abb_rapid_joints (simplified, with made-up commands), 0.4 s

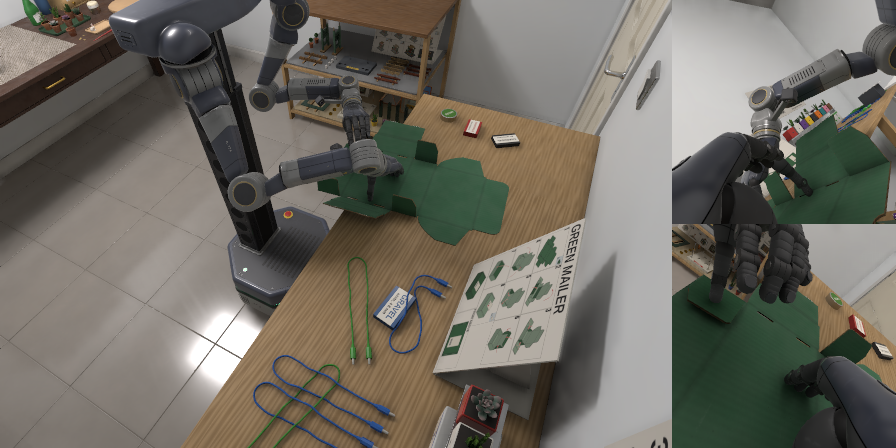R joints 26 47 -57 76 70 -80 -56, 498 -41 15, 1 3 -100, 5 100 3, 96, tips 15 -12 122, 21 106 124, 4 107 125, -13 107 122, -28 104 102. L joints 45 -21 -28 113 74 -76 -85, 377 25 65, 41 -63 -66, -36 56 -75, 96, tips 14 10 124, 21 -106 124, 4 -106 125, -13 -107 122, -28 -104 102. Torso joints 632. Base. Camera 810 -815 848, -33 54 -77, 88 47 -5
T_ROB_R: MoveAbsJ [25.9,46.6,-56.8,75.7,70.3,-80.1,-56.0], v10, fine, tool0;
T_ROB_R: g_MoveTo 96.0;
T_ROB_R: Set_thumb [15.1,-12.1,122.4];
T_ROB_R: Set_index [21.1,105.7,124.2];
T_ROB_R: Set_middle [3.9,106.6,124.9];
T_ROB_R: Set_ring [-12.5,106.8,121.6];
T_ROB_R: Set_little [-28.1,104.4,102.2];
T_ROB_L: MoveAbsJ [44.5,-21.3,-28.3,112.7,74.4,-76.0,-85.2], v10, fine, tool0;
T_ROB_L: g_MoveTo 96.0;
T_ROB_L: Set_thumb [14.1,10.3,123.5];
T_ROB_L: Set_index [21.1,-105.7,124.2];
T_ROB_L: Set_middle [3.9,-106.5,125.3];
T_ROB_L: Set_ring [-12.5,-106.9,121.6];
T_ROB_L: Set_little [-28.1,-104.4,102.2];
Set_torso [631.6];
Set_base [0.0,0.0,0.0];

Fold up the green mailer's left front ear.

T_ROB_R: MoveAbsJ [25.3,46.4,-57.6,74.5,69.1,-79.7,-55.5], v20, fine, tool0;
T_ROB_R: g_MoveTo 88.6;
T_ROB_R: Set_thumb [15.9,-7.8,123.4];
T_ROB_R: Set_index [21.1,105.6,124.3];
T_ROB_R: Set_middle [1.9,102.5,126.7];
T_ROB_R: Set_ring [-12.6,106.7,121.6];
T_ROB_R: Set_little [-28.2,104.3,102.2];
T_ROB_L: MoveAbsJ [46.1,-19.4,-23.7,117.8,78.4,-81.7,-79.8], v150, fine, tool0;
T_ROB_L: Set_thumb [16.2,11.2,123.6];
T_ROB_L: Set_index [21.1,-105.6,124.2];
T_ROB_L: Set_middle [4.1,-106.2,125.2];
T_ROB_L: Set_ring [-12.6,-106.9,121.5];
Set_torso [630.8];
Set_base [-0.1,-0.2,0.0];
